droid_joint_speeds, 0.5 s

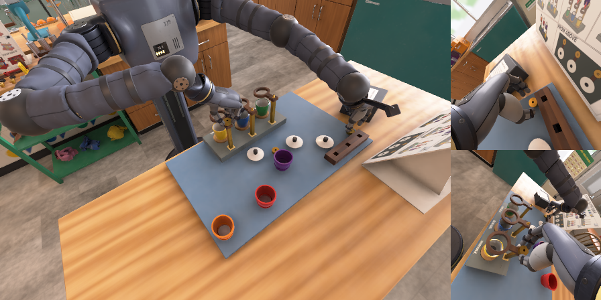R joints 92 37 -89 106 98 -56 -11, 478 -20 166, 0 -1 -100, 20 98 -1, 17, tips 13 31 124, 24 63 125, 6 63 124, -10 42 57, -22 41 51. L joints 79 18 -82 36 44 -95 107, 699 343 53, 0 1 -100, 0 -100 -1, 36, tips 15 -21 124, 24 -72 125, 6 -72 126, -10 -40 66, -21 -39 60. Torso joints 703. Base. Camera 860 -269 589, -54 32 -78, 61 78 -10

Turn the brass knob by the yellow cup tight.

[-0.10, -0.16, 0.14, 0.42, -1.25, -0.74, 2.40, 0.97, 0.000, 0.000, 0.000, 0.000, 0.000, 0.000, 0.000, 0.000, 0.000, 0.000, 0.000, 0.000, -0.001, 0.002, 0.000, 0.01, 0.01, -0.03, 0.01, 0.03, 0.00, 0.01, 0.63, 0.000, 0.000, 0.000, 0.000, 0.000, 0.000, 0.000, 0.000, 0.000, 0.000, 0.000, 0.000, 0.000, 0.000, 0.000, -0.003, 0.000, 0.000, 0.000]
